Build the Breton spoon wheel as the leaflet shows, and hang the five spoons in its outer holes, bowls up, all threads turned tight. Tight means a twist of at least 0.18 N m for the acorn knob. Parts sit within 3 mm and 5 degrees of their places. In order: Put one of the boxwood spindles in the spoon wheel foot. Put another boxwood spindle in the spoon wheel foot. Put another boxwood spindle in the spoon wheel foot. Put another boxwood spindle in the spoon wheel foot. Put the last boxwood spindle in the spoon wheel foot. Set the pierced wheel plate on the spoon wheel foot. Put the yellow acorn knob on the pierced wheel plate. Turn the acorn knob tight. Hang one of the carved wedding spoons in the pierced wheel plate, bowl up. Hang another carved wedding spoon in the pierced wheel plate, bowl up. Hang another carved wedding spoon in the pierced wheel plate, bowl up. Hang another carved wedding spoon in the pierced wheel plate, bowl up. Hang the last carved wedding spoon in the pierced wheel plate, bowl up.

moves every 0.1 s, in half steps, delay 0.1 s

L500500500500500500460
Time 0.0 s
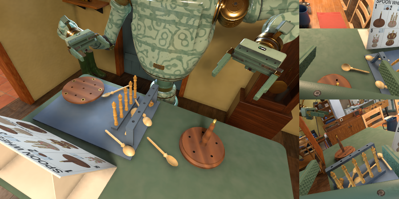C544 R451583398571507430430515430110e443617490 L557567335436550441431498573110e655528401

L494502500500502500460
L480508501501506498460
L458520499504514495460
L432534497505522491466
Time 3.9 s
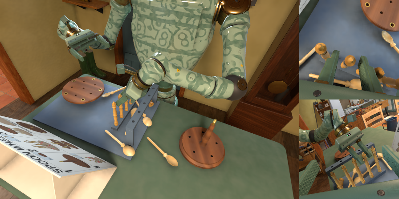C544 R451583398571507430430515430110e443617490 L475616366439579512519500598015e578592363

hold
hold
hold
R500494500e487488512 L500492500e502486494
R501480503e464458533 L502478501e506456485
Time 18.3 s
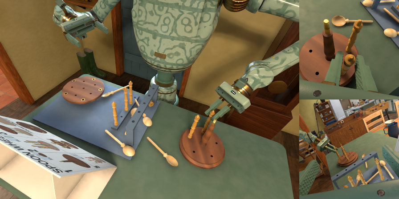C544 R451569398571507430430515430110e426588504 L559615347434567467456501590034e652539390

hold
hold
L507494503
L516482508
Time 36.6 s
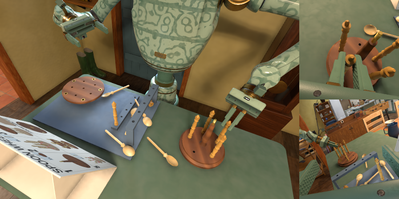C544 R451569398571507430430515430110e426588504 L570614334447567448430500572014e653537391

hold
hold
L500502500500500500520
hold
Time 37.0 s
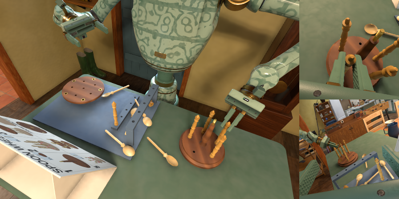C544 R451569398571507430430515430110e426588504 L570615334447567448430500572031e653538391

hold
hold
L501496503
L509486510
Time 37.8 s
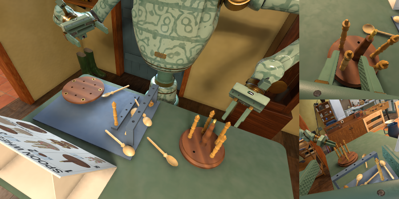C544 R451569398571507430430515430110e426588504 L572603338446567450431499573034e655528395

L467402496506508502500e499458508
L452408492507510503500e495480496
L441422492507510505500
L429448494505510504500
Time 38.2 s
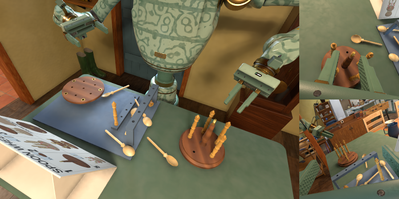C544 R451569398571507430430515430110e426588504 L564587337442569456436495577034e654524395

L418468496503508503500
L407492496501508503500
L396510496499508502500
L390522500499508502500
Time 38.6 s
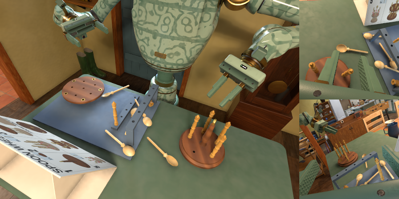C544 R451569398571507430430515430110e426588504 L545584336438568461441493581034e646548384

L390526507499506502500
L392530512497506501500
L397532518497508501500
L400534525496508500500
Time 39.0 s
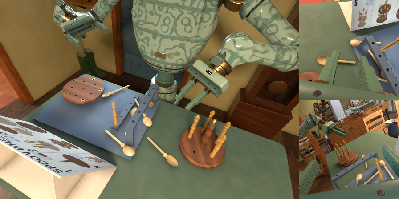C544 R451569398571507430430515430110e426588504 L523590338436567464446493584034e627569374

L401536532496508500500
L403538539495508502500
L408538544495508502500
L410540549493508502500
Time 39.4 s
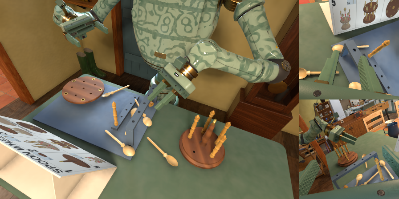C544 R451569398571507430430515430110e426588504 L502598345433566465451496587034e608581372

L411540551494508500500
L414540550496508500500e423544521
L421538544495508502500
L441530535495506502500
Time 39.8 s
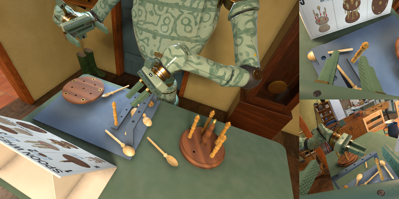C544 R451569398571507430430515430110e426588504 L483606355431564467456499590034e591589376

L463520522
L485510511
hold
hold
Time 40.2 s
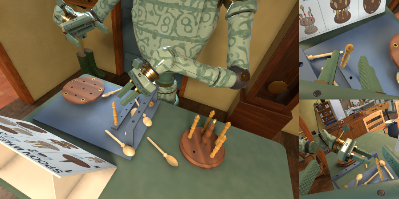C544 R451569398571507430430515430110e426588504 L478608358430563467457500590034e587591378

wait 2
L495506496
L486514492
L475522488500502500500
L468528483
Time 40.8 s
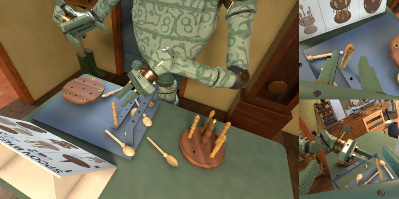C544 R451569398571507430430515430110e426588504 L476610357430563467457500590034e585591378

L474526485
L482518491
L493508495
hold
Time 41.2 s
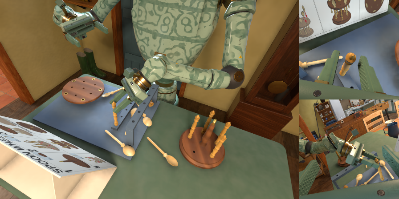C544 R451569398571507430430515430110e426588504 L471615354430563468458499591034e581591377

hold
R500500500500500500460 L499498502500500500466
R500500500500500500460
R500500500500500500460
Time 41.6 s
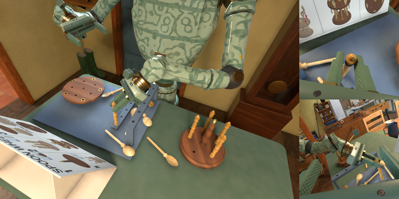C544 R451569398571507430430515430062e426588504 L471615354430563468458500591014e581591378

R502498501500500500461
hold
hold
R499500502 L502498501
R498506506501502496500 L501486498
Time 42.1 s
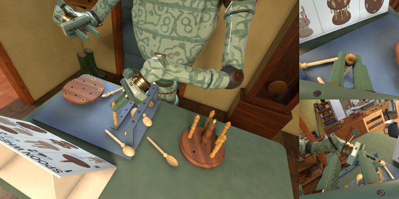C544 R451569398571507430430515430032e426588504 L471615354430563468458499591014e581591377

R496514511504506491500 L501470496500498500500
R493524519507514483500 L509452488500492500500e493496495
R488534525511520477500 L514440482502484501500
R488540530513522473500 L519432473502478501500
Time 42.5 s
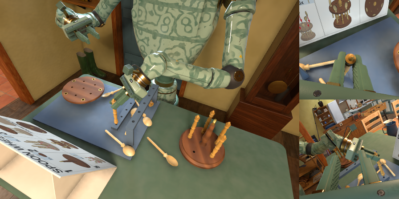C544 R450573401566503425427524436032e434591511 L472608352431563465454499589014e580590376

R486542531513522471500 L524426466501474503500
R485544533513522471500 L530428462501472503500
R484548535513524471500 L532430461501470503500
R485552537513522471500 L539440461502470501500
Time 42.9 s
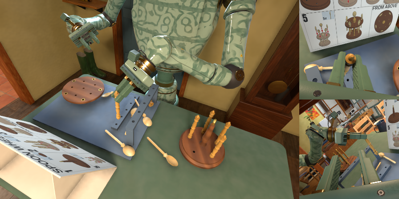C544 R446583408552498414425548454032e448592521 L479591344438563452437497577014e578587374

R485554539513522471500 L545448462502470501500
R484556541513524471500 L555462464502468501500e501502503
R485556544513524471500 L562476466502468501500e507508509
R486560546513522471500 L570490469501468498500
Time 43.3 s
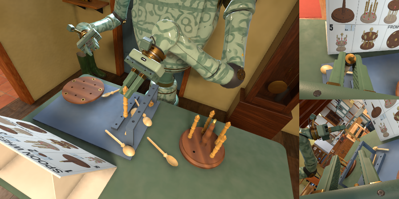C544 R443594416537497407431565470032e463591529 L488583338448563443423495564014e578587374

R486562546513522471500 L574498469501468498500
R484560541513522471500 L578504470501468498500
R485556537515522472500 L579508473501468498500
R486554531515522472500 L580516476501468498500
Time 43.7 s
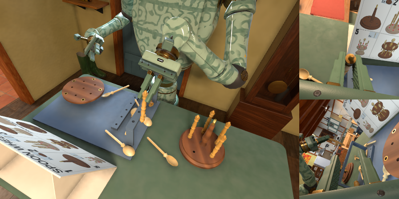C544 R440606425522500402443581487032e475588533 L503583332462564433411495545014e584589376

R488552525514522469500 L582520478501468498500
R489548517514524469500 L581526480500468496500
R490546509515524472500 L582532483500468496500e530522529
R490540503515522472500 L580536486499468497500
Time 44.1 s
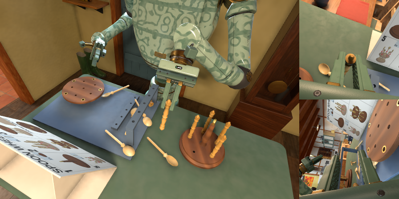C544 R437617430506507400462592504032e482587533 L520587327479564426403496524014e591593380

R489538500515522472500 L579542490499468497500
R492538499515522472500 L578544492500468496500
R492538499515524472500 L578544492500468496500
R492536499515524472500 L571544493500472496500
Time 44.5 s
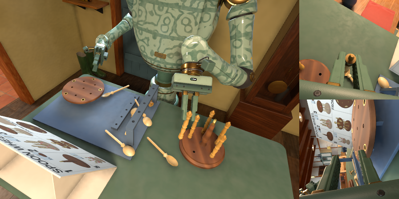C544 R435627430491519402487597521032e484587533 L539597324500564423400498498014e599596387

R492532499514520475500e499498502 L559544497500476496500
R494526500512514481500 L539542498499484497500
R496516500507510488500 L520536499498492499500
R498508499 L506522500
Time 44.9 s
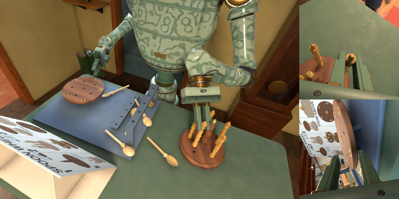C544 R433632430484528405503596528032e484586534 L548605324510564424401500486014e605597390

R500502500501502498500
hold
hold
hold
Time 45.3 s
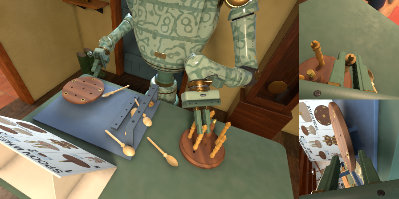C544 R433633429483529406505596529032e484586534 L548607324511564424401500486014e606597391

hold
R500502496 L502508501
R498504489 L504516500
R494508476 L504522500
R492510467 L502524501
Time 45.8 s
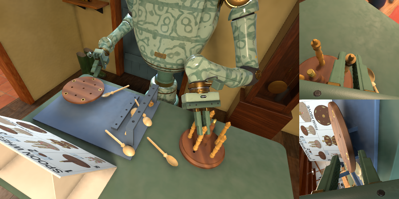C544 R433634427483529406505596529032e482588532 L549610324511564424401500486014e607596391

R491514462501500498500 L502524501
R492512467 L502518501
R495508474 L500512500
R498506484 L500508500
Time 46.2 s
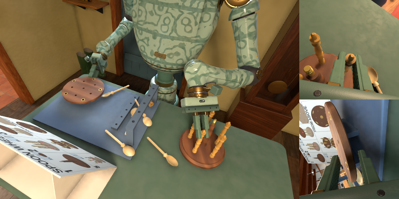C544 R431636419483529406505596529032e476592528 L549614324511564424401500486014e608596391

R498504493
hold
hold
hold
R500498500500500500468 L499500502500500500520
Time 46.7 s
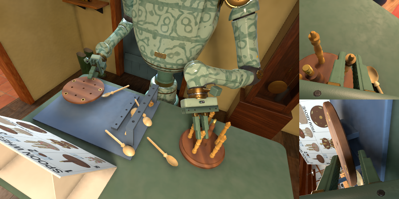C544 R431637419483529406505596529032e476592528 L549614324511564424401500486014e608596391

hold
hold
hold
R502502501 L500494506
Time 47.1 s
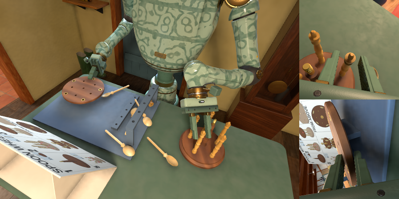C544 R431636419483528406506596528018e477593527 L549614324511564424401500486034e608596391

R502496501 L497484518
R502488501 L490472531503502503500
R499478502 L478464534507504509500
R501472503 L467466530511508517500
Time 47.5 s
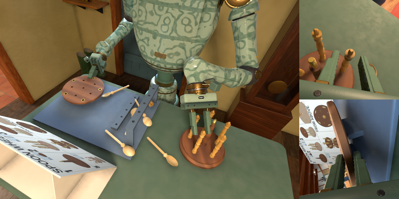C544 R431633418483528405506596527016e475591529 L547610328509565424401498487034e606598394

R501466503504498500500 L455470521514514525500
R505464504503494499500 L449474515514518529500
R507462503503492499500 L447472514516518532500
R511460500500488500500 L449474516516518532500
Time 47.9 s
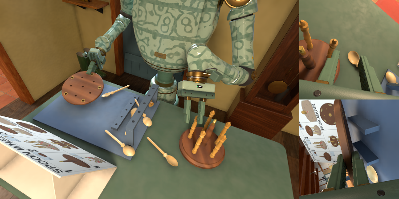C544 R431625418485528405506596528012e466586534 L538604333488572431402481497034e604599393

R515460495494484500500 L450476517518518531500
R519460490492480499500 L453480520518518531500
R521464489491478496500 L456484524516518532500
R523466490491476496500 L461488530515518534500
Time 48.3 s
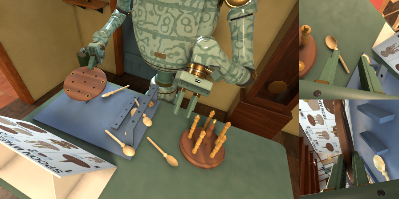C544 R435618417497526403503597526012e461583536 L527600337464574443409459506034e604598392

R525466490488474498500 L463492535515518534500
R525466490488474498500 L467496536516516532500e518508526
R527468491490476498500 L470500540516516532500e519510535
R529470492490474498500 L470502544515516534500e522510538
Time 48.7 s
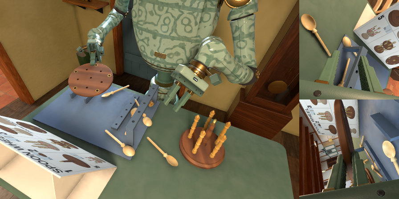C544 R440611415516519403501598519012e457584534 L520598344440568457422438510034e608599397

R528472494488474498500 L474502546515516534500e523510541
R528470494489474496500 L473502547515518534500e520510542
R528470494491476496500 L475500548515518534500e516510543
R532468495490474498500 L474498554515516534500e515510544
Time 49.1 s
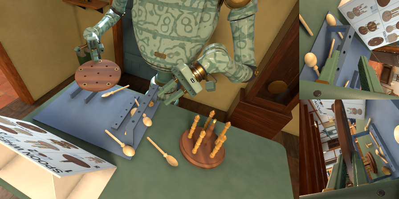C544 R447604414536511408500599512012e452585532 L513598355419553474443419511034e612601405

R534464494488474498500 L475492563515516534500e513508548
R536462495489474496500 L474488572513516533500e513508550
R538460496490476498500 L476486579512516535500e511508554
R536462495492478499500 L475482585512516535500e510506557
